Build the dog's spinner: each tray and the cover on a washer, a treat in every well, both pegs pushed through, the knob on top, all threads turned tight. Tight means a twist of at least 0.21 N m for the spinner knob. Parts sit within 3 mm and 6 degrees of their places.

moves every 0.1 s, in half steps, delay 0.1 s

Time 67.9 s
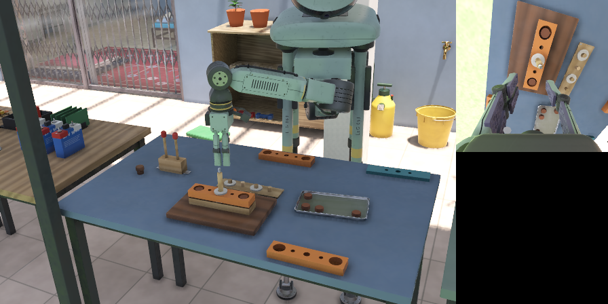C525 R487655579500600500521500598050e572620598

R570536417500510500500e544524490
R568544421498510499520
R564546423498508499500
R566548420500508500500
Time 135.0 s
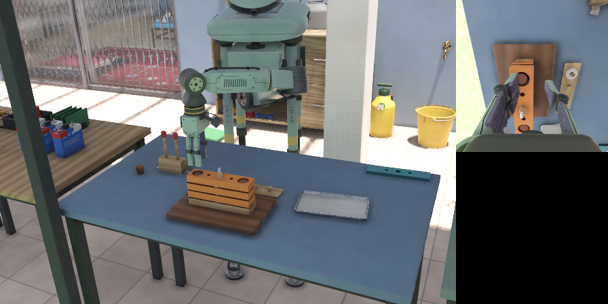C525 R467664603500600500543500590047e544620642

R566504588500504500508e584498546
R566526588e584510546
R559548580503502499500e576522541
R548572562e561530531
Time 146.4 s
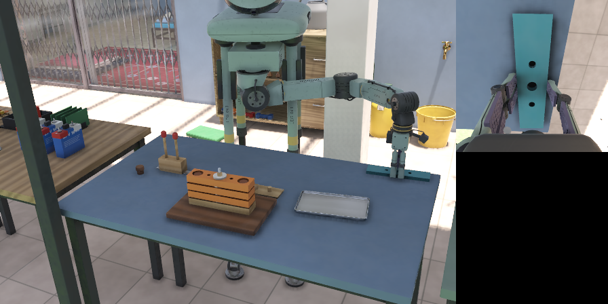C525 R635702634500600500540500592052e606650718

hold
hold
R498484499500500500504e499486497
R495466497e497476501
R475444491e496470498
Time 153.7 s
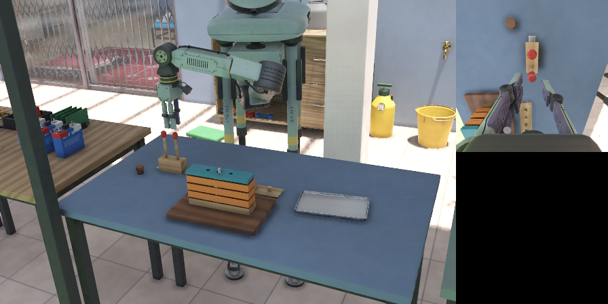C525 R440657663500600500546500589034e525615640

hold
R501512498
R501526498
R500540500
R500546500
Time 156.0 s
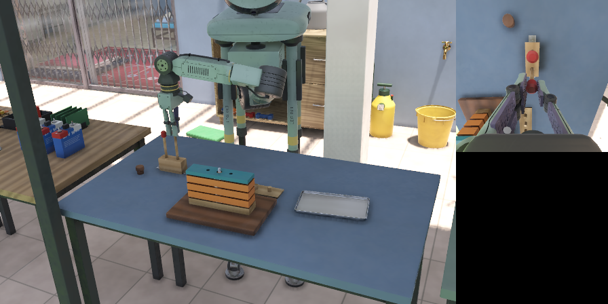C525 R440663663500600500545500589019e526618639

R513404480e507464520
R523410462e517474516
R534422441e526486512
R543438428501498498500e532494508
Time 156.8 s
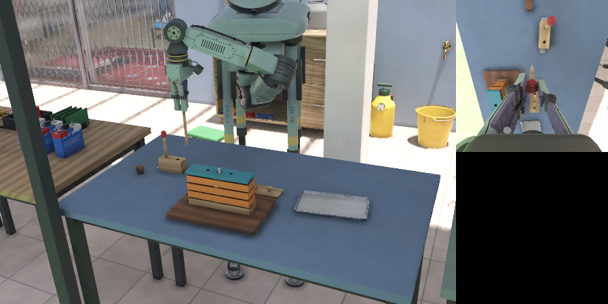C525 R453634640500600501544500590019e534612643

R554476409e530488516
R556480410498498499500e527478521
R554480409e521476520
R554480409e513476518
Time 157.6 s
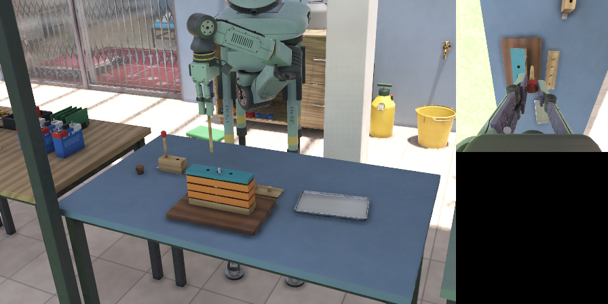C525 R477625601500600501543499590019e541606649

R548510419e488504493
R539522432e492512489
R523528458e500514491
R510524482498498499500
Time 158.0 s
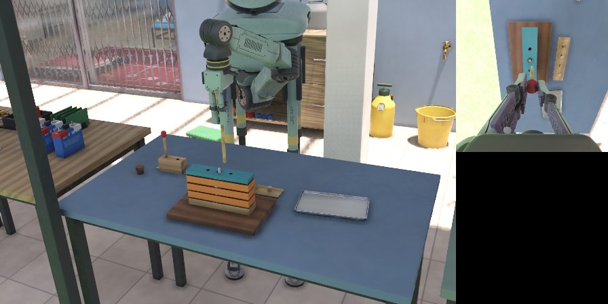C525 R486628586500600501543499590019e538607647

R503514495
hold
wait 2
R500502500
R503504499
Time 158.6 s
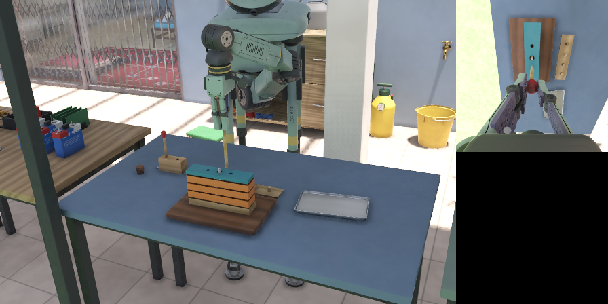C525 R486630585500600500542500591019e539609647

R506506497
R506506497
R506506497499500502500
R507506495
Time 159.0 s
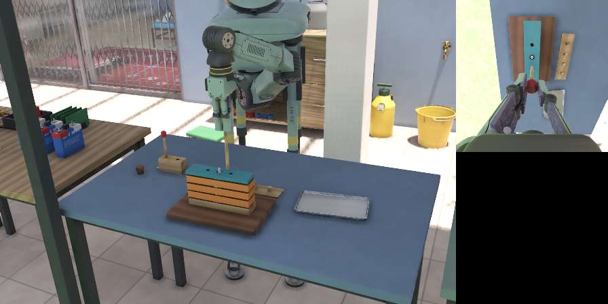C525 R487631584500600500542500591019e540609647

R509506496
R506508497
R504510497498500499500
R503510499
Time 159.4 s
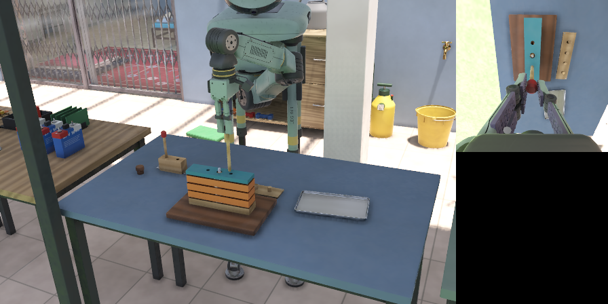C525 R489633583499600500542501591019e541610647

R502510501
R500510500
R500510500
R500510500
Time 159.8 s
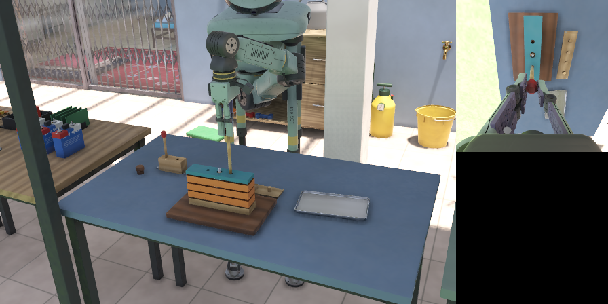C525 R489635583500600499542501591019e543611646

R500506500
hold
hold
R500512500
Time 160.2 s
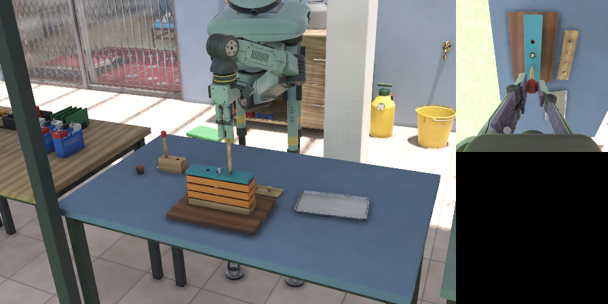C525 R489636583500600499542501591019e543612646

R500526500
R500542500e519514499
R500552500e521518500
R500554500e522522498
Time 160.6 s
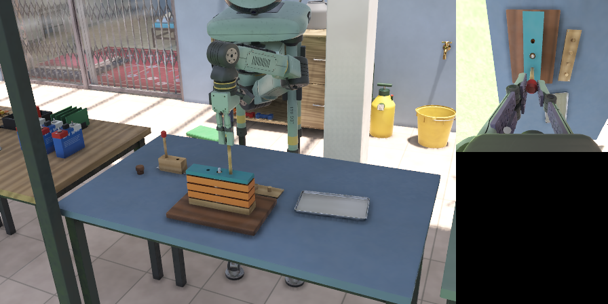C525 R489643583500600499542501591019e546614646

R500556500e520522497
R500554500
R500554500
R500552500
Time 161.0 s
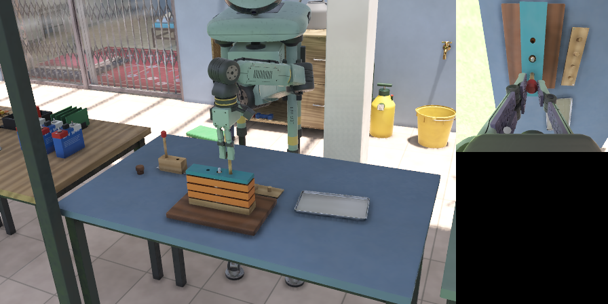C525 R489655583500600499542501591019e550619645

R500546500
R500536500
R500522500500500500514
R500510500
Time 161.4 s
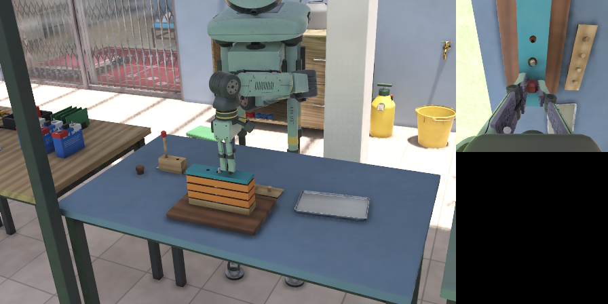C525 R489664583500600499542501591019e553624644

hold
hold
hold
hold
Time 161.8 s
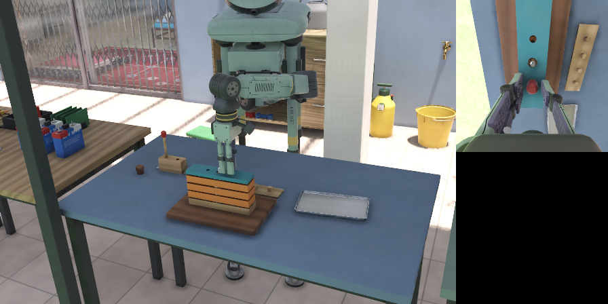C525 R489664583500600499542501591033e553625644

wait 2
R500484500e496490503
R499466502e493478505
R493440510e485468508
R483422523e479462509
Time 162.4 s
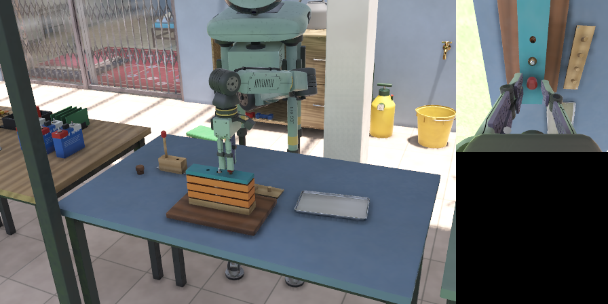C525 R489660583500600499542501591033e552622645

R465430547502502501500e483462511
R450452571
R442474582
R440490586501500498500e493482508
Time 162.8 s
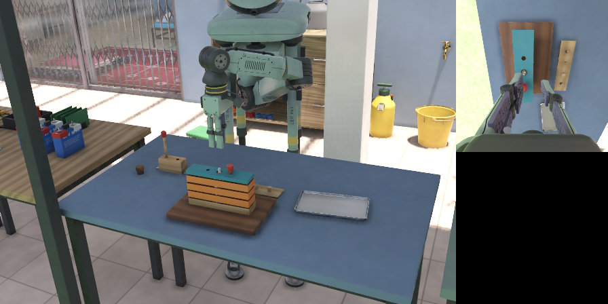C525 R481646595500600499543501590033e549615647

R437502587e492482507
R436510588e489486503
R436514588502502501500e485506490
R436516588e479518480
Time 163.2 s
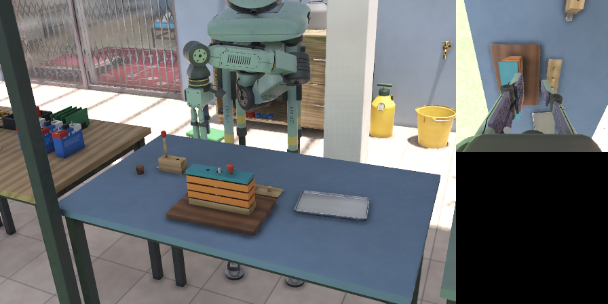C525 R468647614500600499543501590033e548611648

R437518587
R439518588
R438518589502502501500e459506483
R438516585e451516478
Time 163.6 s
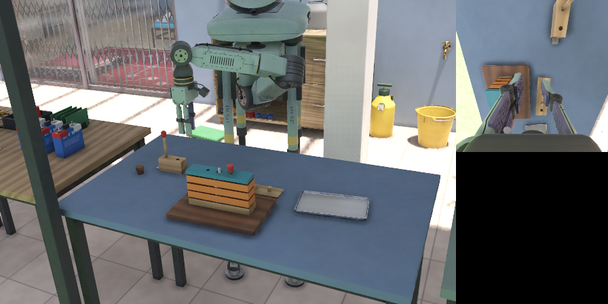C525 R454650633500600499544500590033e542612645

R438518585e446506482
R436518588e440498488
R439516588e431512481
R441516584502502501500e427514483
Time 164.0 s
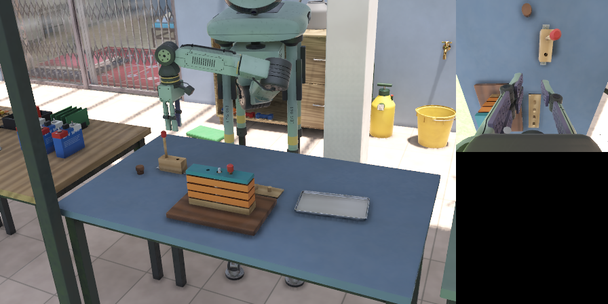C525 R441654651500600499544500590033e530613642

R446514575
R453512566e438504496
R467508548e450516491
R480506525e466520491
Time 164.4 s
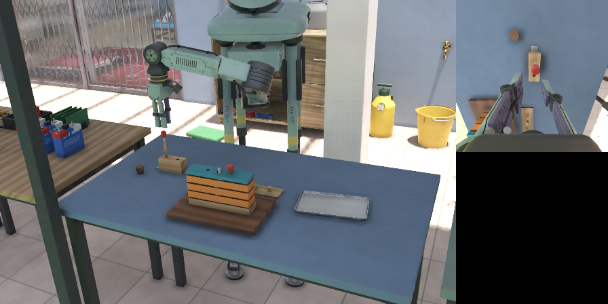C525 R430657667500600500545500589033e516615640

R492502511e487512495
hold
hold
hold
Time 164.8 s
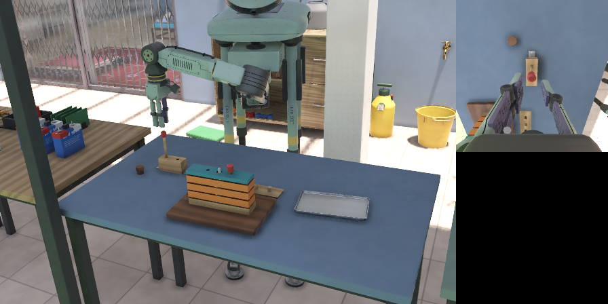C525 R429657669500600500545500589033e511617639

R498512499
R498526499
R500542500
R501548498
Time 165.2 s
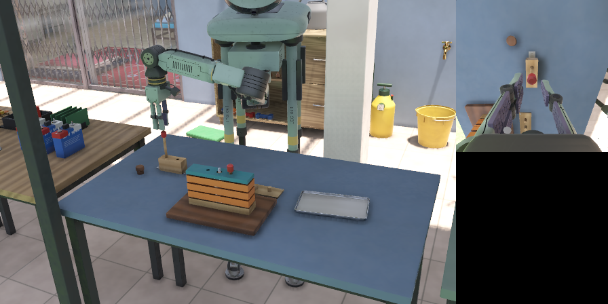C525 R428661669500600500545500589033e511619638

R500540500
R500524500
R500512500
hold
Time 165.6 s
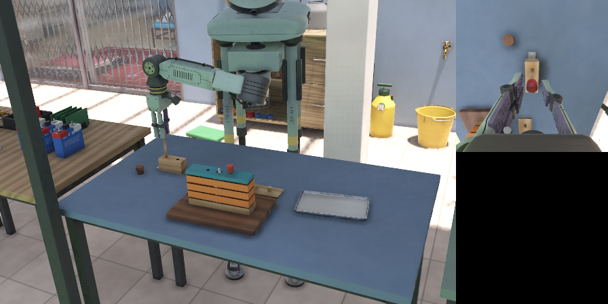C525 R429669669500600500545500589033e511623636

hold
hold
R500498500500500500481
hold
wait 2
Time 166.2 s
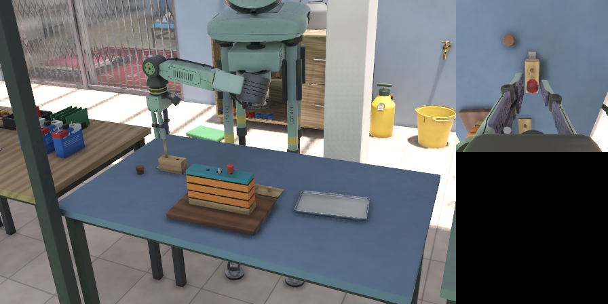C525 R428668669500600500545500589028e511623636

hold
hold
hold
hold
R500484500e502486505
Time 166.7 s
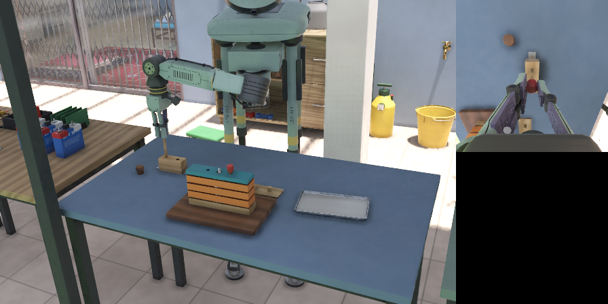C525 R428668669500600500545500589019e511623636

R500464500
R501436498
R505414491
R518414467e517468514
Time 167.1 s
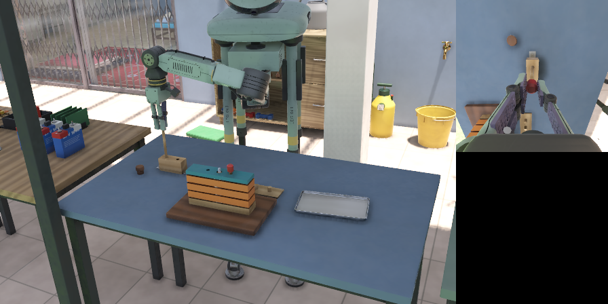C525 R429658668500600500545500589019e511619638

R532424440
R542440423
R546452416
R549458410e541498504
